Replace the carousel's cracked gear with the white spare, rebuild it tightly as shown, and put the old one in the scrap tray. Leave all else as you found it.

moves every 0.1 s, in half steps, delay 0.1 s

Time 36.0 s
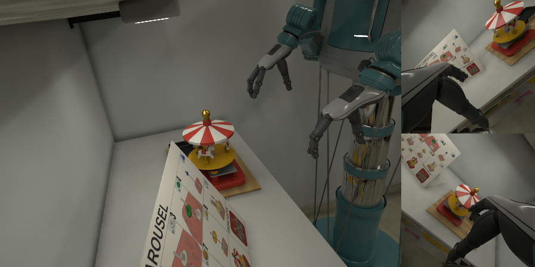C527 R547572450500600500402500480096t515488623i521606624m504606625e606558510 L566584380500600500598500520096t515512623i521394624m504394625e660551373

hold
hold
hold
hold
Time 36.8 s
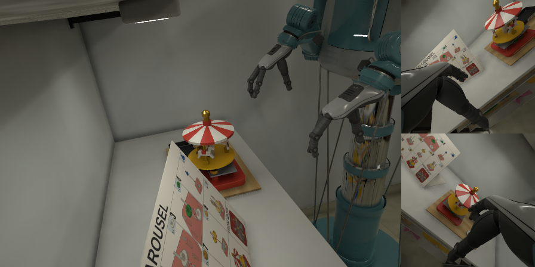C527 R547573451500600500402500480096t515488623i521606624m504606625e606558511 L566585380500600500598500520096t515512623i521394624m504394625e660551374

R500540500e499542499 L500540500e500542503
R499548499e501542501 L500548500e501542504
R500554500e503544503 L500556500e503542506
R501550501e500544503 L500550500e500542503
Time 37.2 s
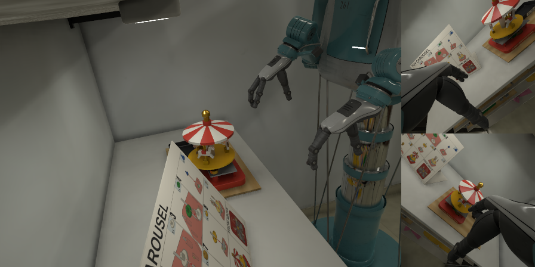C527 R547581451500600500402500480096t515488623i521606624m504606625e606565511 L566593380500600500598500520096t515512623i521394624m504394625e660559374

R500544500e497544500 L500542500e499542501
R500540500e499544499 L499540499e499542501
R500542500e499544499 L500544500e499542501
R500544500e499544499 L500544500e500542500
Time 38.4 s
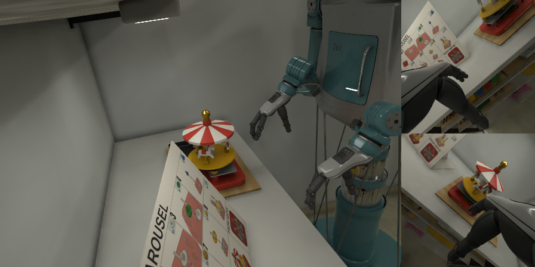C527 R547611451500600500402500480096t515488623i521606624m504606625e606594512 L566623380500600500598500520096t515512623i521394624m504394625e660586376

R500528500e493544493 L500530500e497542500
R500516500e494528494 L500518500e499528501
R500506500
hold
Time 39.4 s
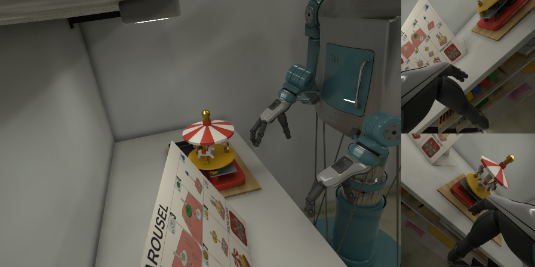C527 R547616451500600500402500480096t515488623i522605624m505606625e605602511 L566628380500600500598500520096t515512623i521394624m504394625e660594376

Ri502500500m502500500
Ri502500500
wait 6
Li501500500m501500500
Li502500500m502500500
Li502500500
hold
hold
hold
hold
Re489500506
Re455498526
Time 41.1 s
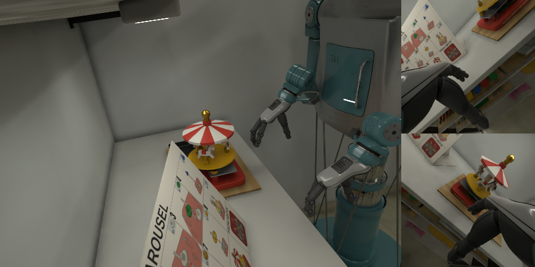C527 R547616451500600500402500480096t515488623i523606624m506606625e605602511 L566628380500600500598500520096t515512623i523394624m506394625e660594376

Re423490545
R500500500e409482548
R500500500e409476542
Re410470535
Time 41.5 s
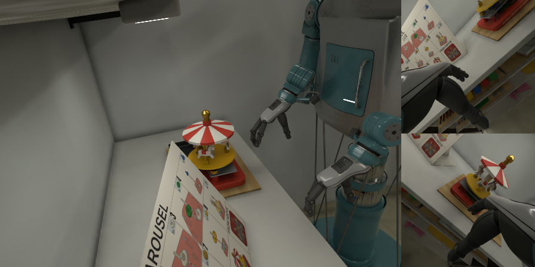C527 R547616451500600500402500480096t515488623i523606624m506606625e591600519 L566628380500600500598500520096t515512623i523394624m506394625e660594376

Re413462529
Re417456525
Re420452519
Re422448514
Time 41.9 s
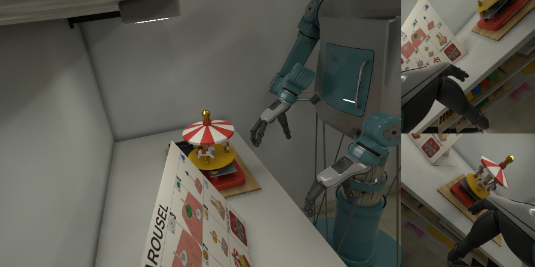C527 R547616451499600500402499480096t515488623i523606624m506606625e573593525 L566628380500600500598500520096t515512623i523394624m506394625e660594376

Re425444508
Re428440502
Re432438498
Re436434491
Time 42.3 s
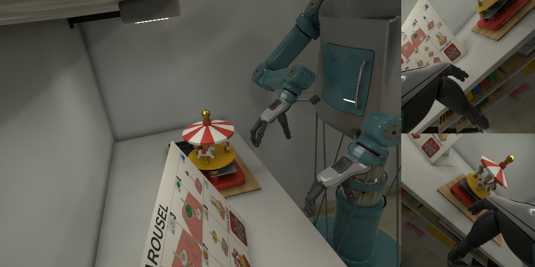C527 R547616451499600500402499480096t515488623i523606624m506606625e557581527 L566628380500600500598500520096t515512623i523394624m506394625e660594376

Re440430487
Re445426482
Re450424477
Re454420469
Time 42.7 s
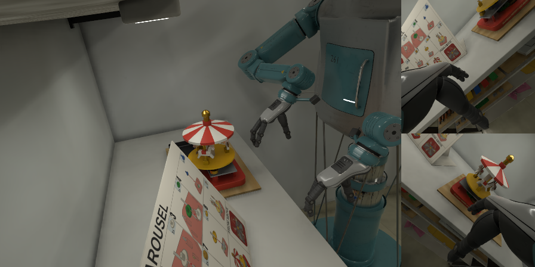C527 R547616451499600500402499480096t515488623i523606624m506606625e544566524 L566628380500600500598500520096t515512623i523394624m506394625e660594376

Re459418465
Re466416461
Re473414454
R499496499t500503501i501494501m500497500e480418455 L500498503
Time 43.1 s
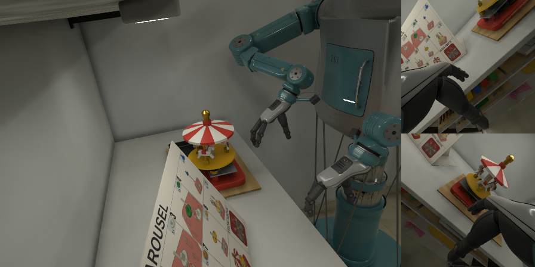C527 R547616451500600500402500480096t515488623i523606624m506606625e536549517 L566628380500600500598500520096t515512623i523394624m506394625e660594376

R493480499501508499500t500508501i501488501m500491500e488442472 L492498514
R484460499501516499500t500511501i500486501m500488500e494462489 L481496531500500503500
R473436496500524500500t500512500i500488500m500488500e494452494 L465494553499500504500
R463418495500530500500t500511500i500489500m500488500e496442496 L454492570499500507500
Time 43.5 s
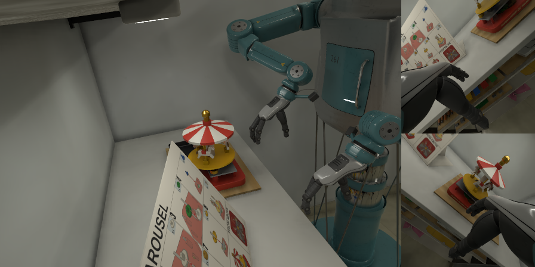C527 R545612451500600500401500485086t515496624i524594626m506598625e533536511 L564628383499600500598501520096t515512623i523394624m506394625e658596378

R456412491500536500500t500512500i500489500m500488500e499444496 L447490583499500507500e441522532
R449416489500538500500t500514500i500489500m500488500e499454496 L446490587499500507500e432518509
R440420487500538500500t500512500i500490500m500488500e501460493 L444490586499500507500e424514498
R435426484500538500500t500510500i500495500m501493500e503458489 L444490586500502506500e418508495
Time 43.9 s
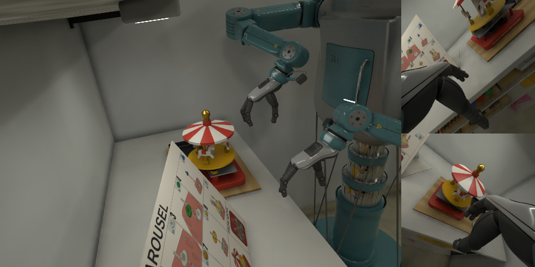C527 R536594449500600500401500510057t515510624i524580626m506583625e532525510 L553626400495600498598505521096t515512623i523394624m506394625e646600385

R428434482500536500500t500503500i500496500m501495500e507446479 L446490587500502506500e411504494
R422442480501536501500t500502500m500497500e508450472 L447490585499500507500e407498498
R415448478501538501500t500502500i500497500e508470466 L449490581499500507500e407494498
R411454477500538500500t501513497i499493498m499493498e508486460 L453492571500500506500e421492512
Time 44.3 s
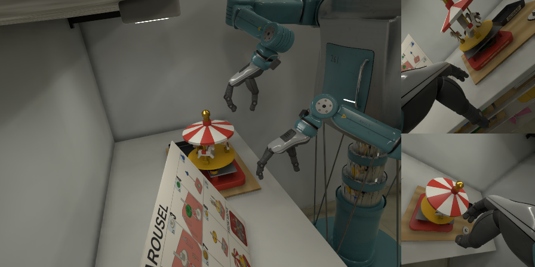C527 R521580446500600500407500537041t515518624i524573626m507575625e533515506 L542624418490599497597510520096t515512623i523394624m506394625e627601385

R411458477500536500500t500503500i500499500m500498500 L465494553501500504500e451494522
R419462477499532501500t500499500i500502500m500501500 L479496536
R439472482500524503500 L490498516501502501500
R459484488500516503500
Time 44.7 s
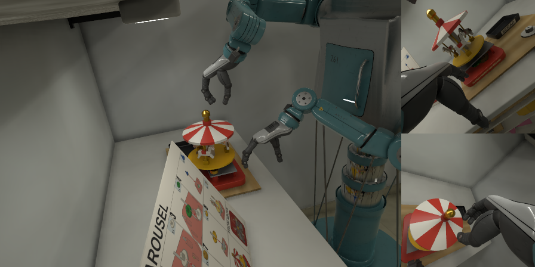C527 R503571441501600500420501560033t515523624i524571625m506572625e535513497 L534622430487599497597513521096t515512623i523394624m506394625e615600389

R479492496i500501500 L500500500
R493498499
hold
hold
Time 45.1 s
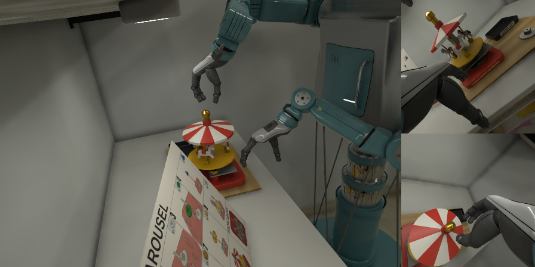C527 R497568439500600500425500566037t515521624i524573625m506574625e536513493 L533622431487599497597514520096t515512623i523394624m506394625e615600389

R493512490 L491510497
R486524483 L484522496
R484534482 L483528495
R489536486e500538480 L486528495
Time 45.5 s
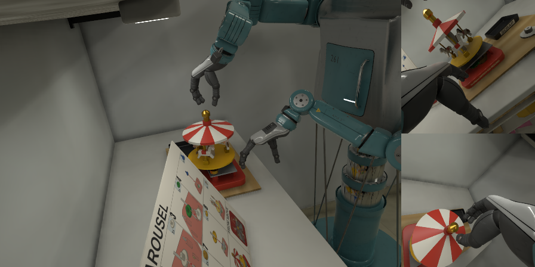C527 R496571438500600500425500566037t515521624i524573625m506574625e537515490 L532624430487599497597513520096t515512623i523394624m506394625e615600389

R494534492e498538490 L491522497
R499528496e499530496 L497516500
R499514499
L503506500500500500500
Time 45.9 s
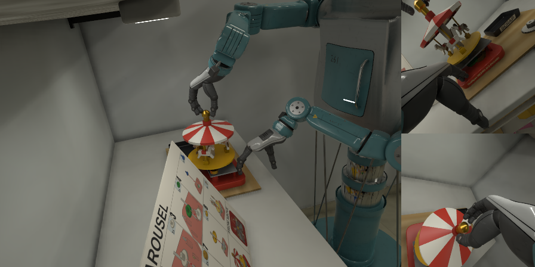C527 R494577435500600500425500566037t515521624i524573625m506574625e537522488 L530629430486599497597514520096t515512623i523394624m506394625e614600388

L500506500
Lm501501501
Rt500502500i500498500m500498500
R499500501t500508500i500492500m500492500
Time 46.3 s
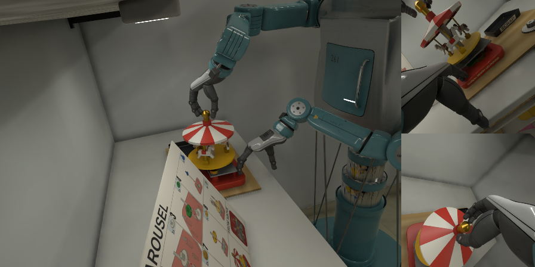C527 R494578435500600500425500566037t515521624i524573625m506574625e537522488 L530629430485599497597515520096t515512623i523394624m506393625e615600388

Rt500511500i500489500m500489500
R499500501t500510500i500488500m500488500
Rt500507500i500495500m500490500 Lm501501500
R499500501500498500500t500504499m500498499
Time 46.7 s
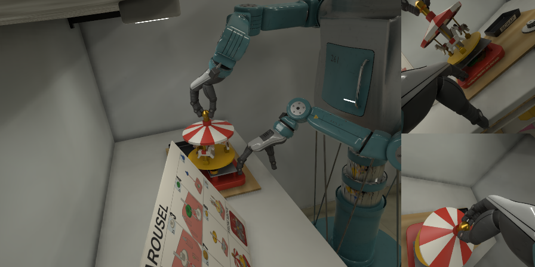C527 R494578436500600500425500566020t515528625i524563626m506563626e537522488 L530629430485599497597515520096t515512623i523394624m506393625e615600388

Rt502518494i498493497m500494496
Rt503530488i498487495m499489493 Lm501502501
R500500500500496500500t503532486i497485494m499486493
R499500501500484500500t503532486i497483494m499485493
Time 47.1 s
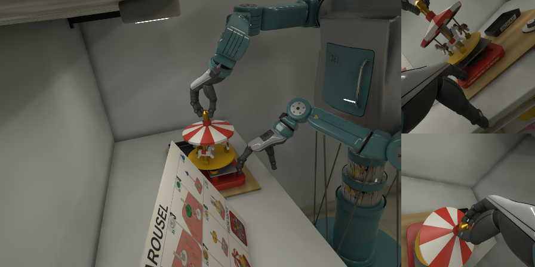C527 R494578436500600500424500565018t516530624i524563625m506563625e536522488 L530629430485599497597515520096t515512623i523394624m507393625e615600388

R499500501500470500500 Lm500502501
R499500501500464500500i498482494
R497500500500464500500i498482493
R497500500500464500500
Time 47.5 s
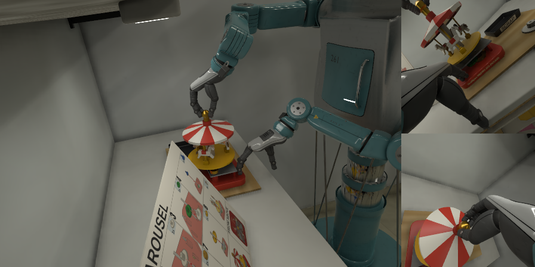C527 R494578436500600500412500548016t519531624i524563626m505561624e535522493 L530629430485599497597515520096t515512623i523394624m506393625e615600388

R497500500500462500500
R499500499500460500500t497531486m501488494 Lm501503501
R497500497500460500500t494531487i498481493m501489495
R497498497500462500500e496490533
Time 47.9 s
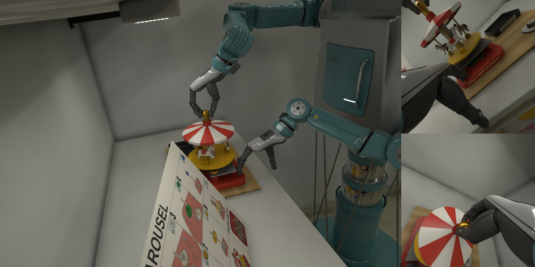C527 R494578436500600500403500523015t523531624i523564626m505559624e533521501 L530629430485599497597515520096t515512623i523394624m506393625e615600388

R499498496499462499500
R499500496499460499500t492531487
R499500496500462500500
R499500499500476500500i496483494
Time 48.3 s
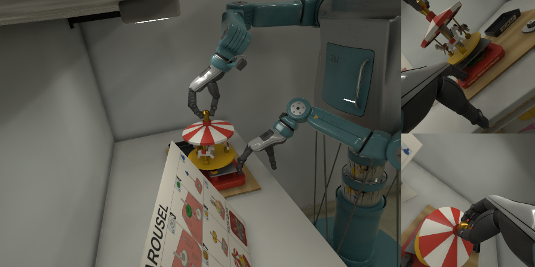C527 R494578436500600500400500495016t517531624i526562625m506562625e533520508 L530629430485599497597515520096t515512623i523394624m506393625e615600388

hold
Ri496485495m499484493 Lm500503500
hold
R499500501500494500500t502528489i496487495m500486494
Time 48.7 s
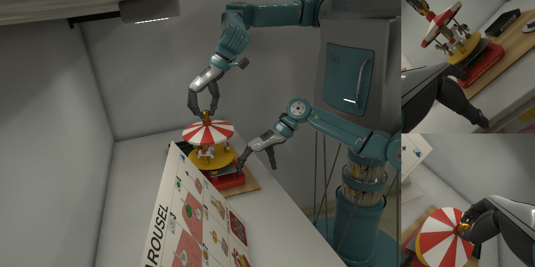C527 R494578435500600500401500488016t513531624i526561625m506563625e532520510 L530629430485599497597515520096t515512623i523394624m507393625e615600388

R497500503500456500500t502523491i496489496m500488495
R497500503500414500500t502520493i497491496m500490496e501500562
R497500503499402499500t502518494i498492497m500491497
R499500501499406499500t501516495i498492497m500492497e503504545
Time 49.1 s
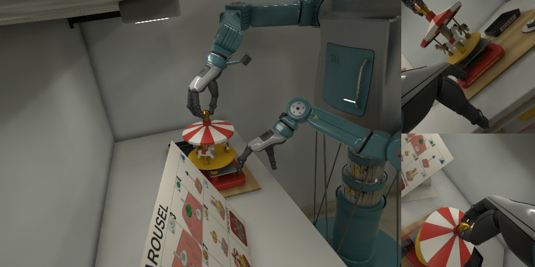C527 R494578436500600500413500450017t514530624i525562625m506563625e532520517 L530629430485599497597515520096t515512623i523394624m506393625e615600388

R499500501500412500500t500514496i498493498m500493498 Lm500504501
R499500501500416500500t500513497
R499500501499418499500m500494498
R497500500499416499500t500512497i498493498
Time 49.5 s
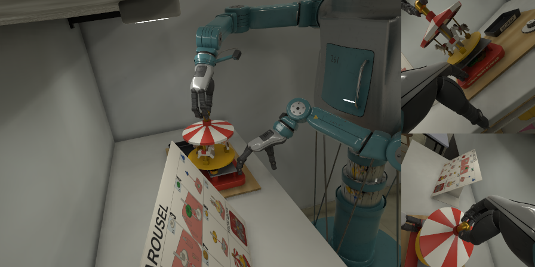C527 R494578436500600501459501409018t514530624i524562626m506563625e533523523 L530629430485599497597515520096t515512623i523394624m506393625e615600388

R497500500500410500500e498554448 Lm500504502
R497500500500418500500
R500502500499450499500
Lm501504501
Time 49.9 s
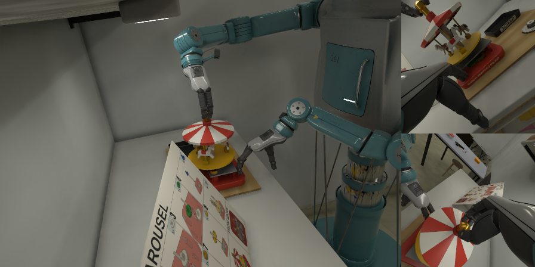C527 R494578436500600500516500401018t515530624i524563626m506563625e532533515 L529629430485599497597515520096t515512623i523394624m506394626e615600388

hold
Rt500512497
Rt500508498i499495499m500496499
Rt500502500i500499500m500499500
R499500499500512500500t500499500i500501500m500501500 Lm500503500
R497502500500544500500t500499500i500502500m500502500
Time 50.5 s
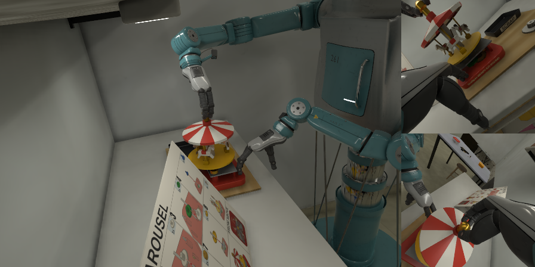C527 R494578436500600500519500402019t515529625i524563626m506563626e532533512 L529629430485599497597515520096t515512623i523394624m507394626e615600388

R499502501500576500500t500499500i500502500m500502500
R501500501500588500500t500498500i500503500m500503500
R501500499497586500500t500495500i499506500m500506500
R500500497497586500500i499506499
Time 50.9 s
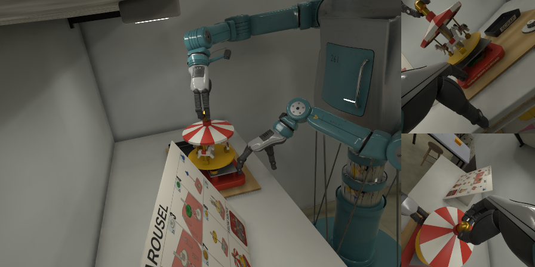C527 R494578436500600501474501403024t514527625i525566626m506566626e533530522 L529629430485599497597515520096t515512623i523394624m506393625e615600388

R500500500499588499500i500503500m500503500
R499498499500592500500t501499500i500501500
R499500499500600500500
R499500499500610500500i500499500m501500500
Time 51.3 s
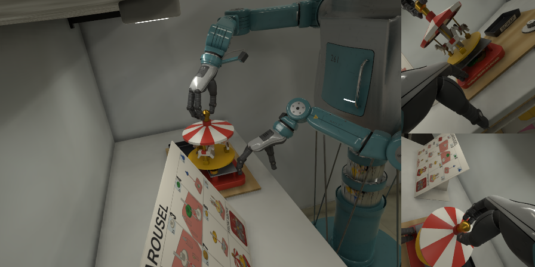C527 R494578436500600500421500438033t515523625i524571626m506571626e533525522 L529629430485599497597515520096t515512623i523394624m506393625e615600388

R499500499500614500500
R499500499501616501500e507498398 Lm501504501
R500500500501616501500
R500500500501614501500
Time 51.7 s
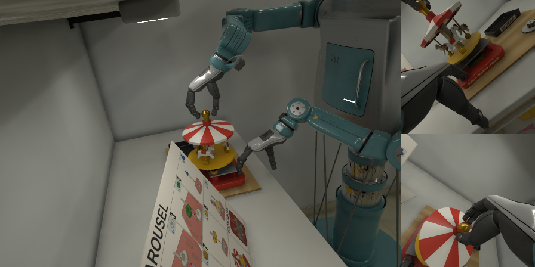C527 R494578436500600499401500514033t515523625i524570626m507571626e533525505 L529629430485599497597515520096t515512623i523394624m506393625e615600388

R503502500501586499500
R504502501501542499500
hold
hold
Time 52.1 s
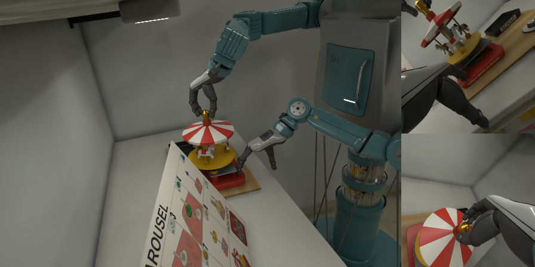C527 R494578436500600500426500568033t515523625i524570626m507571626e536527488 L529629430485599497597515520096t515512623i523394624m507394625e615600388

hold
Lm500504502
Rt500505500i500495500m500496500
R499500499t500511500i500489500m500490500
Rt500513500i500488500m500487500
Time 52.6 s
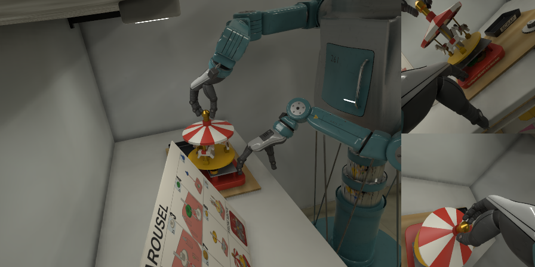C527 R494578436500600500426500568032t515523625i524570626m507570626e536527488 L529629430485599497597515520096t515512623i523394624m507394626e615600388

R499500499500498500500t500505499i499497499m500498499
R499500499500488500500t501508497i499497498m499499498 Lm500503500
R499502499500448500500t502513495i498496497m499497496e484486548
R497500500500408500500t501512496i499495498
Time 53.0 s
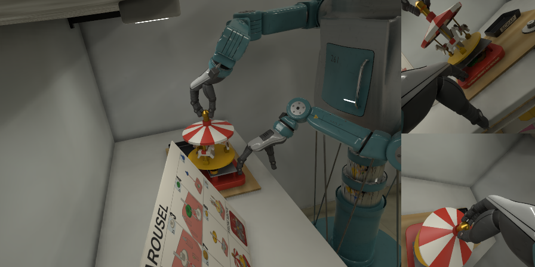C527 R494578436500600500424500565020t515529625i524564626m507564626e536527489 L529629430485599497597516520096t515512623i523394624m506394626e615600388

R499498501499390499500t501513496i499493498m500494498
R499498501499386499500e487492608
R499498501500386500500t500513497
R499498501500388500500
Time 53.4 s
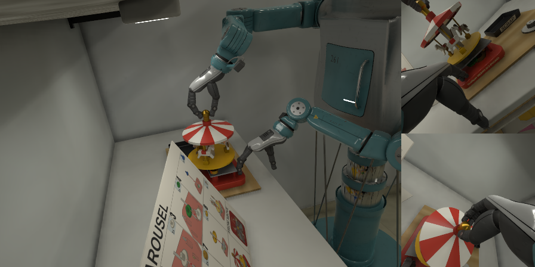C527 R494578435500600500400500508019t516530624i524563625m506564625e532524509 L529629430485599497597515520096t515512623i523394624m506393625e615600388

R499498501499394499500e502506566 Lm501504501
R499498501499402499500e503500545
R497498500497410500500
R497498500497414500500
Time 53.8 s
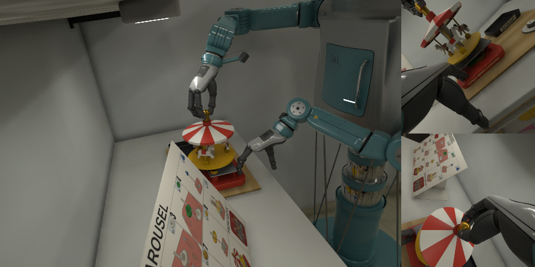C527 R494578436500600501430501429019t516530625i524563625m506564625e533525523 L529629430485599497597515520096t515512623i523394624m506394625e615600388

R497498500499414499500
R499498499500412500500
R497498500500410500500
R499498499499426499500
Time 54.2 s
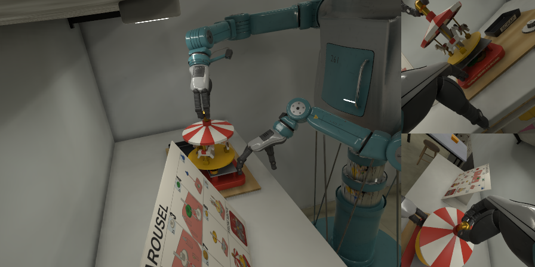C527 R494578436500600501477501403019t516530625i524563625m506564625e533531520 L529629430485599497597515520096t515512623i523394624m507394625e615600388

R499498499499460499500
Rt498512496
R499498499500498500500
hold
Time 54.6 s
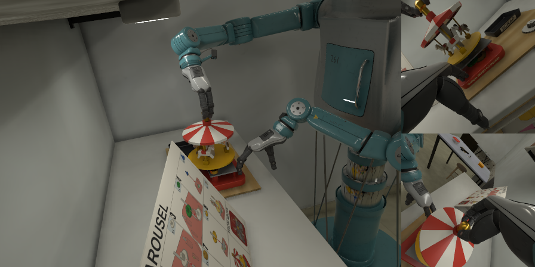C527 R494578436500600500519500402019t516530625i524563625m506564625e532533512 L529629430485599497597515520096t515512623i523394624m507394625e615600388

hold
Rt499507498i499496499m500497499
R499498499500506500500t500501500i500499500m500499500 Lm500504500
R499498499500538500500t500499500i500501500m500501500
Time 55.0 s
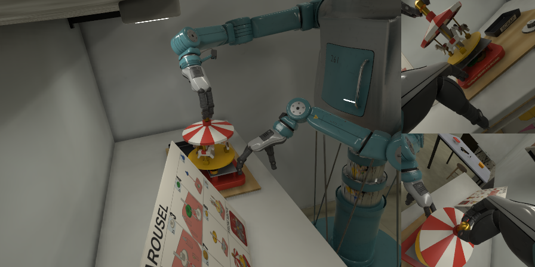C527 R494578436500600500519500402019t516529624i524563625m506564625e532533512 L529629430485599497597515520096t515512623i523394624m507394625e615600388

R497500500500572500500t500499500i500502500m500502500
R500500500499586501500t500499500i500503500m500503500
R503500500499586501500t500498500i500503500m500503500 Lm500504501
R503500500499586499500t500496500i500505500m500505500
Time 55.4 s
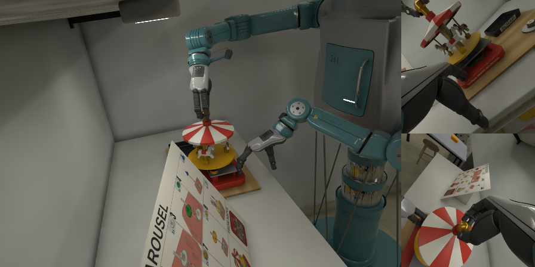C527 R494578436499600501470500405024t515527625i524566626m506566625e533531521 L529629430485599497597515520096t515512623i523394624m506394625e615600388

R500500500499590499500 Lm500504502
R499500499500592500500
R499500499500598500500
R499500499500608500500
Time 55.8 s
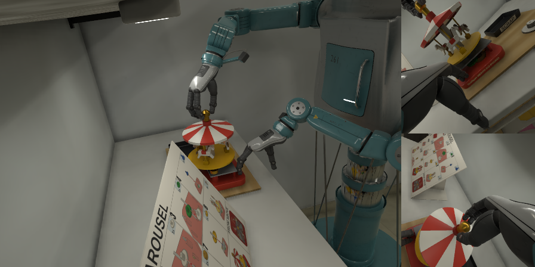C527 R494578436500600500418500443032t515523625i524570626m506570625e533525522 L529629430485599497597515520096t515512623i523394624m506394625e615600388

R499500499500614500500e500492414
R499500499500614500500
R500500500501614501500
R500502500503616500500
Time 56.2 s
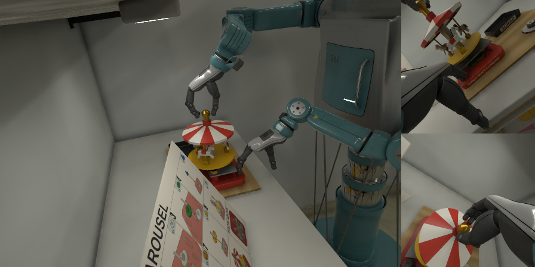C527 R494578436500600499400500510032t515523625i524570626m506570625e533524506 L529629430485599497597515520096t515512623i523394624m506394626e615600388

R503502500501596499500e526508402
R504502501501550499500
R501502501501516499500 Lm500503500
R501502501
